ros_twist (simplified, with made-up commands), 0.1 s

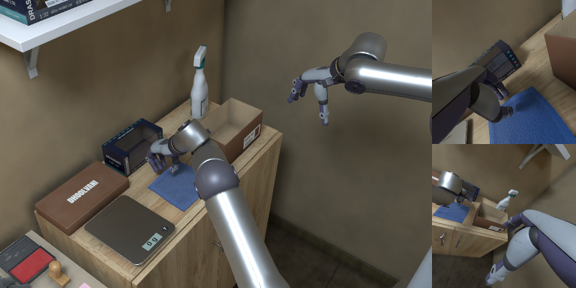R 505 -145 339, 0 0 -100, 99 10 0, 106, tips 16 -12 136, 28 115 137, 5 116 138, -18 116 134. L 750 182 37, 3 1 -100, -90 -42 -3, 24, tips 16 -31 137, 24 -71 138, 6 -72 138, -14 -73 134. Camera -213 522 1007, 67 -36 -65, -45 -89 3

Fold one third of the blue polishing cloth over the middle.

right_twist: {linear: {x: 0.000, y: 0.000, z: 0.000}, angular: {x: 0.00, y: 0.00, z: 0.00}}
right_gripper: {position: 0.106}
right_thumb: {thumb_x: 0.000, thumb_y: 0.000, thumb_z: 0.000}
right_index: {index_x: 0.000, index_y: 0.000, index_z: 0.000}
right_middle: {middle_x: 0.000, middle_y: 0.000, middle_z: 0.000}
right_ring: {ring_x: 0.000, ring_y: 0.000, ring_z: 0.000}
left_twist: {linear: {x: 0.008, y: 0.003, z: -0.074}, angular: {x: 0.00, y: 0.00, z: 0.00}}
left_gripper: {position: 0.024}
left_thumb: {thumb_x: 0.000, thumb_y: 0.000, thumb_z: 0.000}
left_index: {index_x: 0.000, index_y: 0.000, index_z: 0.000}
left_middle: {middle_x: 0.000, middle_y: 0.000, middle_z: 0.000}
left_ring: {ring_x: 0.000, ring_y: 0.000, ring_z: 0.000}
